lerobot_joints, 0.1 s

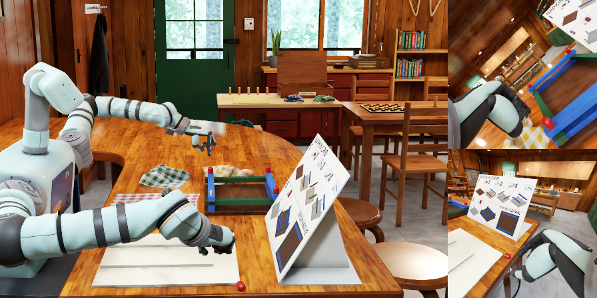R joints 63 91 -46 86 151 -70 26, 546 -348 1132, -15 61 -78, 98 21 -3, 10, tips 13 22 103, 13 53 104, 5 36 61. L joints 100 121 -93 118 89 -37 47, 496 462 1131, 34 -5 -94, -94 -10 -33, 0, tips 18 -37 67, 15 -38 104, 6 -37 63. Torso joints 259. Base. Camera 596 -1439 1626, -3 97 -24, 100 3 0
{"right_j1.pos": 62.7, "right_j2.pos": 91.5, "right_j3.pos": -45.6, "right_j4.pos": 86.5, "right_j5.pos": 151.3, "right_j6.pos": -69.7, "right_j7.pos": 25.8, "right_grip.pos": 13, "right_thumb_x.pos": 13.3, "right_thumb_y.pos": 21.7, "right_thumb_z.pos": 103.2, "right_index_x.pos": 13.4, "right_index_y.pos": 53.1, "right_index_z.pos": 103.8, "right_middle_x.pos": 5.4, "right_middle_y.pos": 36.3, "right_middle_z.pos": 61.1, "left_j1.pos": 99.5, "left_j2.pos": 121.1, "left_j3.pos": -92.9, "left_j4.pos": 117.7, "left_j5.pos": 88.9, "left_j6.pos": -37.5, "left_j7.pos": 47.4, "left_grip.pos": 0, "left_thumb_x.pos": 17.8, "left_thumb_y.pos": -36.9, "left_thumb_z.pos": 67.4, "left_index_x.pos": 15.0, "left_index_y.pos": -38.0, "left_index_z.pos": 103.8, "left_middle_x.pos": 5.6, "left_middle_y.pos": -36.7, "left_middle_z.pos": 62.6, "t1.pos": 259.2, "forward.pos": 0.0, "left.pos": 0.0, "turn_left.pos": 0.0}

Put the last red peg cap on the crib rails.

{"right_j1.pos": 61.9, "right_j2.pos": 83.5, "right_j3.pos": -44.8, "right_j4.pos": 80.0, "right_j5.pos": 152.7, "right_j6.pos": -70.1, "right_j7.pos": 22.3, "right_grip.pos": 24, "right_thumb_x.pos": 12.8, "right_thumb_y.pos": 15.9, "right_thumb_z.pos": 104.5, "right_index_x.pos": 13.2, "right_index_y.pos": 61.1, "right_index_z.pos": 105.2, "right_middle_x.pos": 5.4, "right_middle_y.pos": 37.1, "right_middle_z.pos": 62.3, "left_j1.pos": 99.5, "left_j2.pos": 121.2, "left_j3.pos": -92.9, "left_j4.pos": 117.7, "left_j5.pos": 89.0, "left_j6.pos": -37.4, "left_j7.pos": 47.3, "left_grip.pos": 0, "left_thumb_x.pos": 17.8, "left_thumb_y.pos": -37.2, "left_thumb_z.pos": 67.4, "left_index_x.pos": 14.8, "left_index_y.pos": -40.0, "left_index_z.pos": 104.2, "left_middle_x.pos": 5.6, "left_middle_y.pos": -36.7, "left_middle_z.pos": 62.5, "t1.pos": 259.2, "forward.pos": -0.1, "left.pos": 0.0, "turn_left.pos": 0.0}
